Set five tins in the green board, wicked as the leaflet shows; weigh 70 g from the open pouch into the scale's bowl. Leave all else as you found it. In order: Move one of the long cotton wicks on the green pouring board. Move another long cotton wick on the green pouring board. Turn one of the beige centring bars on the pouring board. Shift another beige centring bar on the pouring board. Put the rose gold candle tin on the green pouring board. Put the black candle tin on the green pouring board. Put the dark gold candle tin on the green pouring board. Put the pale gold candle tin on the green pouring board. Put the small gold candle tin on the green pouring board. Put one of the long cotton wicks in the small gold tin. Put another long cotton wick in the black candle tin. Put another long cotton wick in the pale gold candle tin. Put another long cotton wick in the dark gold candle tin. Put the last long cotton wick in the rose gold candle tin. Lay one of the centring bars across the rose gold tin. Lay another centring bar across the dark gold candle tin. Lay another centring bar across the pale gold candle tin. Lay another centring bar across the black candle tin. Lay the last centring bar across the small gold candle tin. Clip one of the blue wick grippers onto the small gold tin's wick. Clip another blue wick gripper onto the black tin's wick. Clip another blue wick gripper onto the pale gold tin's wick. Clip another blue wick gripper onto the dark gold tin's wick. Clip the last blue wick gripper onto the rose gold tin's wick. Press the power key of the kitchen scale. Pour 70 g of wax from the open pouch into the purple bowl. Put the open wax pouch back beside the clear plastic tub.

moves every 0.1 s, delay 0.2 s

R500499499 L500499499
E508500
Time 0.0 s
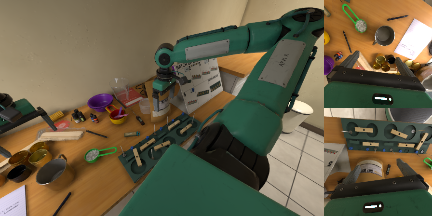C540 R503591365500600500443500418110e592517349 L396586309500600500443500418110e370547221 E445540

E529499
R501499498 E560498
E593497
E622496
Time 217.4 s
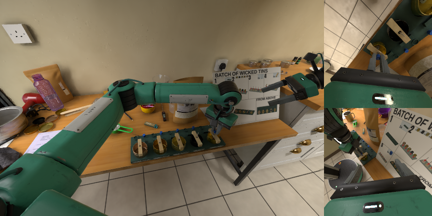C538 R609573362428564526534500594100e645527254 L561612347510599509433500574012e463563348 E518538

L499508500
L498505500
hold
hold
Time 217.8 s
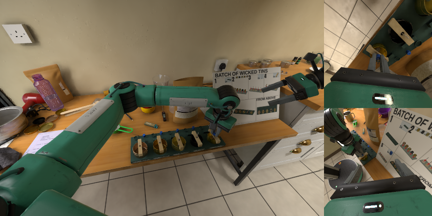C538 R609573362428564526534500594100e645527254 L562616347510599509433500574012e463565349 E518538

L498503500500500500514
L498503500500500500510
L499501499
hold
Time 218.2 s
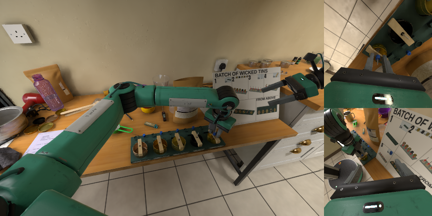C538 R609573362428564526534500594100e645527254 L561616347511599509433500574023e463565349 E518538

L499495499
L500486499
L500476499
L499473499
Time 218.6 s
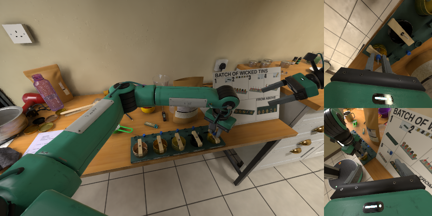C538 R609573362428564526534500594100e645527254 L561615347510599509433500574022e463565348 E518538

L496476501500496500500
L493482505500488500500
L490489508500483500500
L488495510500481500500
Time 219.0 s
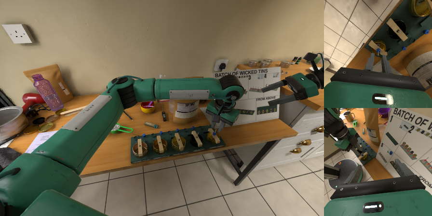C538 R609573362428564526534500594100e645527254 L561605347510599510430500571022e463560349 E518538

L486498511500480500500
L485500511500480500500
L486500510500481500500
L487499510500481500500
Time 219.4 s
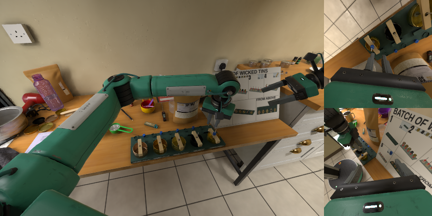C538 R609573362428564526534500594100e645527254 L556603352507599512413500549022e460558349 E518538

L487498510500481500500
L486498511500481500500
L485498511500481500500
L485498511500481500500
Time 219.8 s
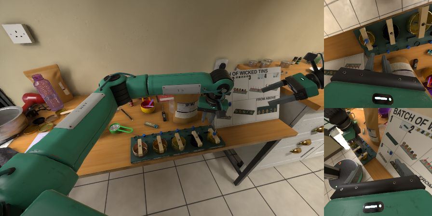C538 R609573362428564526534500594100e645527254 L550603357503599513402500519022e456557350 E518538

L486499511501481500500
L487500512501481500500
L488506511500483500500
L488517510500488500500
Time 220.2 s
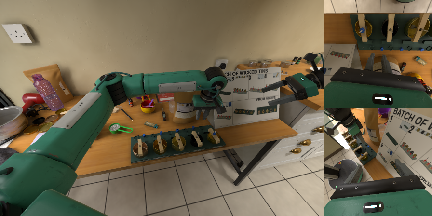C538 R609573362428564526534500594100e645527254 L545603361499599514400500494022e453557350 E518538

L490525507500494500500
L494528504
L496524501
L498515500
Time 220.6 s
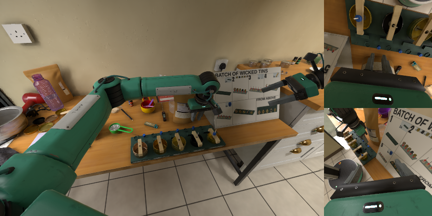C538 R609573362428564526534500594100e645527254 L541613365497599513402500479022e450562350 E518538

hold
L499501499
L499499499
hold
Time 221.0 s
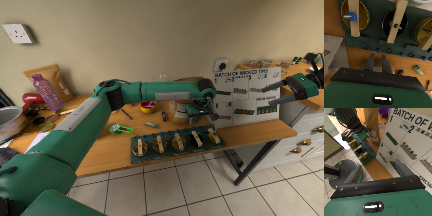C538 R609573362428564526534500594100e645527254 L541617366497599514402500479022e449564350 E518538

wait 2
L500501498
L501505497
L500514497
L499520498
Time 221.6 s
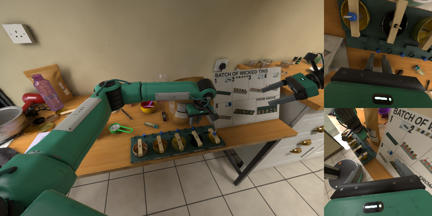C538 R609573362428564526534500594100e645527254 L541618365497599514402500479022e450565350 E518538

L498517499
L498508499
L499502499
hold
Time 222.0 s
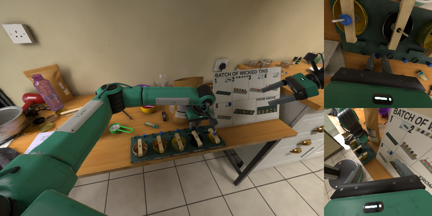C538 R609573362428564526534500594100e645527254 L541624365497599514402500479022e449568350 E518538

hold
hold
L499499500500500500478
hold
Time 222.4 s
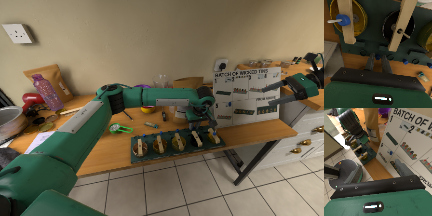C538 R609573362428564526534500594100e645527254 L541625365497599514402500479022e450568350 E518538

hold
hold
L499495499
L499488499
L499476499
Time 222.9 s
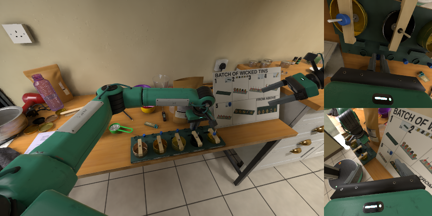C538 R609573362428564526534500594100e645527254 L541624365497599514402500479013e450568350 E518538

L499463498
L499457496
L498455495
L497464494500503500500
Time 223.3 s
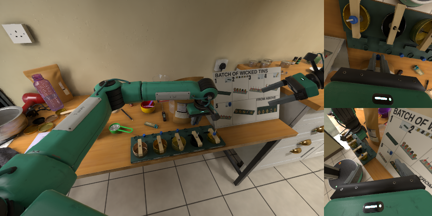C538 R609573362428564526534500594100e645527254 L541613364497599514402500479013e450564350 E518538

L498474494500508500500
L499485492500512500500
L499490491500516500500
L499494490500518500500
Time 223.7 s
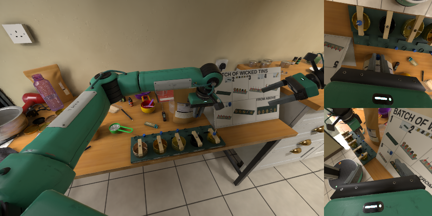C538 R609573362428564526534500594100e645527254 L541600362498599514401500487013e449556350 E518538

L500497488499518500500
L500500488499518500500
L500500488500518500500
L499499488500518500500
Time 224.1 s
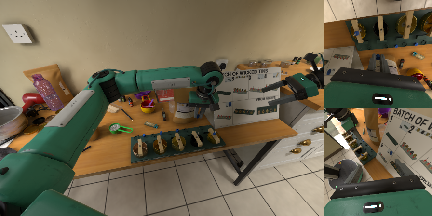C538 R609573362428564526534500594100e645527254 L541598357502599513401500516013e447555351 E518538

L499498488500518500500
L498499489500518500500
L498500488500518500500
L498500488500518500500
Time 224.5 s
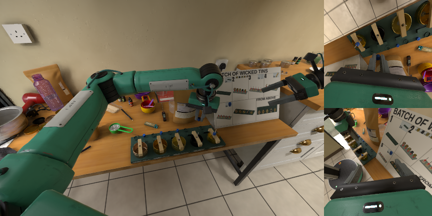C538 R609573362428564526534500594100e645527254 L541598352505599512409500542013e446555351 E518538

L498500488500519500500
L499500488500519500500
L499501488500518500500
L498504488500514500500
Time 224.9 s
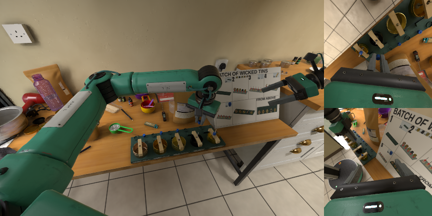C538 R609573362428564526534500594100e645527254 L541598348509599511424500565013e444556351 E518538

L498509489499507500500
L498510491
L499506495500501499500
hold
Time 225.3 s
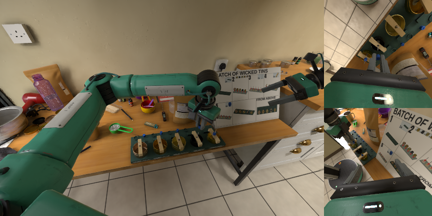C538 R609573362428564526534500594100e645527254 L541602343510599509433500574013e444558351 E518538

L499500499
hold
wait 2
L497501498
L496504497
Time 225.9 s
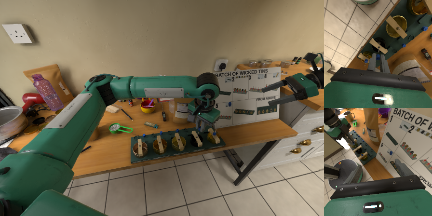C538 R609573362428564526534500594100e645527254 L541602343511599509434500575013e443559351 E518538

L497504498
L498503499
hold
hold
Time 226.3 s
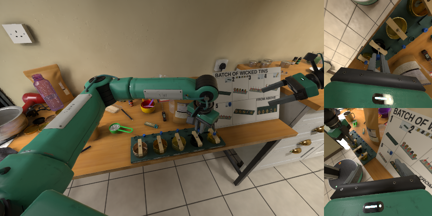C538 R609573362428564526534500594100e645527254 L540604342511599509434500575013e443560351 E518538

hold
L499499501
hold
L499502501
L499504500
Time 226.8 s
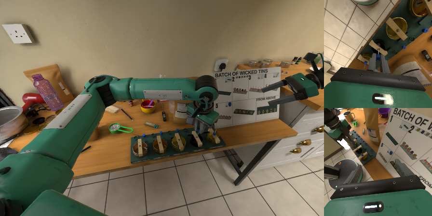C538 R609573362428564526534500594100e645527254 L540604343511599509434500575013e443560351 E518538

L499506500
L500506500
hold
hold
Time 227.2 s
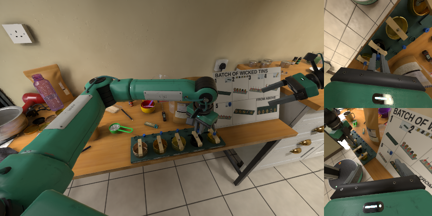C538 R609573362428564526534500594100e645527254 L540606343510599509434500575013e443561351 E518538

hold
L498509499
L497519499
L497518499
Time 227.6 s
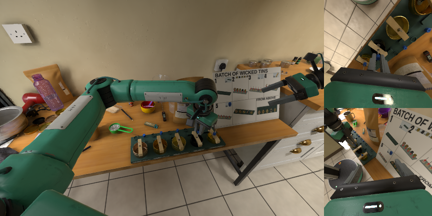C538 R609573362428564526534500594100e645527254 L540607343511599509434500575013e443561351 E518538

L498511499
L499508498
L499509498
L498508498
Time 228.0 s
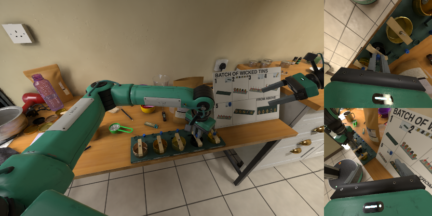C538 R609573362428564526534500594100e645527254 L540614343511599509434500575013e442565351 E518538

hold
L499503499
hold
hold
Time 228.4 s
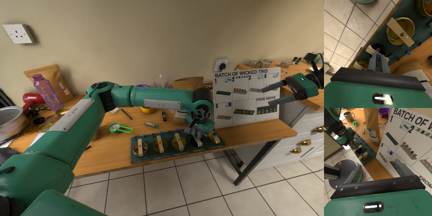C538 R609573362428564526534500594100e645527254 L540616343511599509434500575013e442566351 E518538

L498499500
L497496500
L499495499
L501496499
L502500500
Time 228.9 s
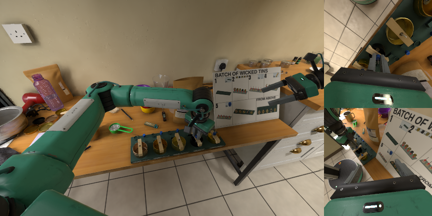C538 R609573362428564526534501594100e645527254 L539615342511599509434500575013e442566351 E518538

L501503500
hold
hold
hold
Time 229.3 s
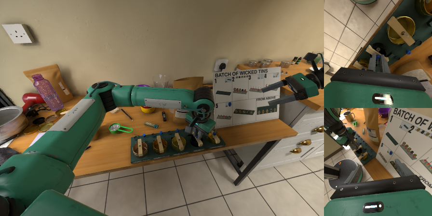C538 R609573362428564526534500594100e645527254 L540616343511599509434500575013e442566351 E518538

L499500500500500500514
L499500500500500500509
hold
hold
L499494499
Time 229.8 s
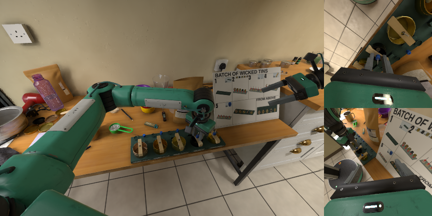C538 R609573362428564526534500594100e645527254 L540616343510599509434500575022e442566351 E518538

L499484499
L499477499
L500475499
L493478506
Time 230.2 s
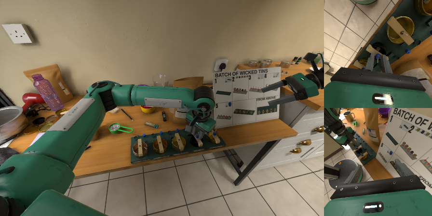C538 R609573362428564526534500594100e645527254 L540612343511599509434500575022e443563351 E518538

L481484516
L469490526
L462495531
L462504530
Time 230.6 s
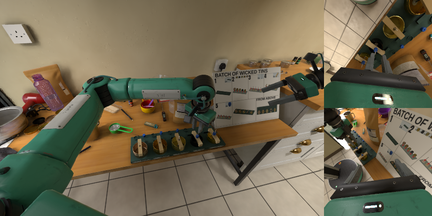C538 R609573362428564526534500594100e645527254 L535604347511599509434500575022e435560351 E518538

L466517526
L477527518
L489530509
L497524502
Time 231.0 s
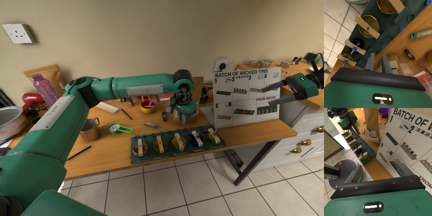C538 R609573362428564526534500594100e645527254 L521608359511599509434501575022e422564349 E518538

L499513500
L499504500
hold
hold
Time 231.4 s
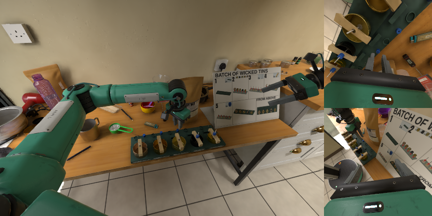C538 R609573362428564526534500594100e645527254 L520617361510599509434500575022e421567349 E518538

hold
L500502498
L499506497
L499514498
L499520500
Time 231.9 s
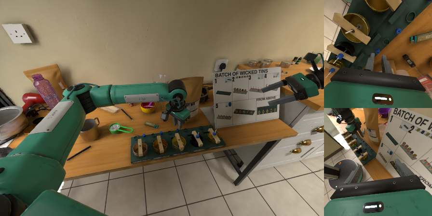C538 R609573362428564526534500594100e645527254 L520618360510599509434500575022e421568349 E518538

L500516500
L500507500
L499502499
hold
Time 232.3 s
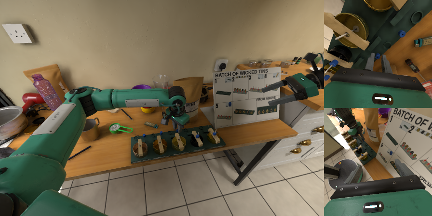C538 R609573362428564526534500594100e645527254 L520624360510599509434500575022e421571348 E518538

hold
hold
L500499499500500500478
hold
hold
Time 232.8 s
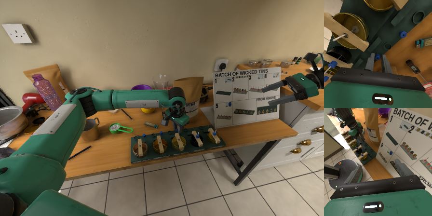C538 R609573362428564526534500594100e645527254 L520625360510599509434500575022e421571348 E518538

L499499500
L499496499
L498489498
L498479497
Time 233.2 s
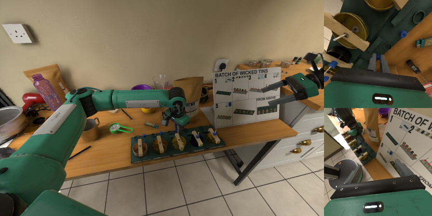C538 R609573362428564526534500594100e645527254 L520625360510599509434500575012e421571348 E518538

L498467496
L498457496
L499453496
L500457489
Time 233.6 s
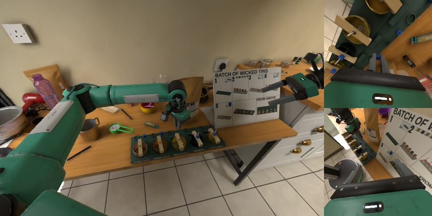C538 R609573362428564526534500594100e645527254 L519612359511599509433500575012e421565349 E518538

L500467476
L499480464
L498491457
L497501461
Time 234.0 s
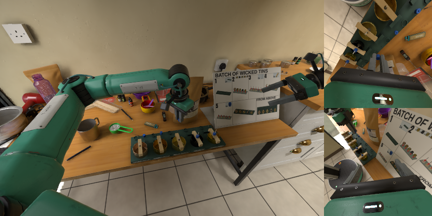C538 R609573362428564526534500594100e645527254 L519598350511599509434500575012e422558349 E518538

L498509473
L500512484
L500508492
L500503496
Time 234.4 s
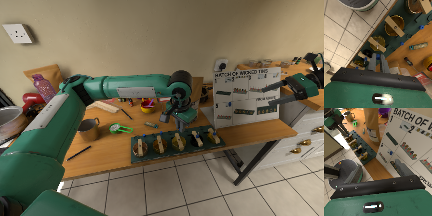C538 R609573362428564526534500594100e645527254 L519601338510599509434500575012e423559349 E518538

hold
hold
hold
L497502499
L495504498
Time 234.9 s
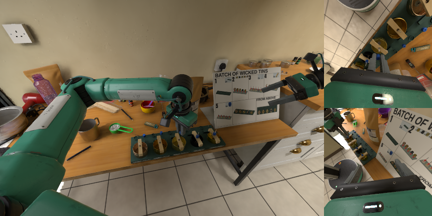C538 R609573362428564526534500594100e645527254 L519602337510599509434500575012e423560349 E518538

L496505498
L498504499
L499502499
hold
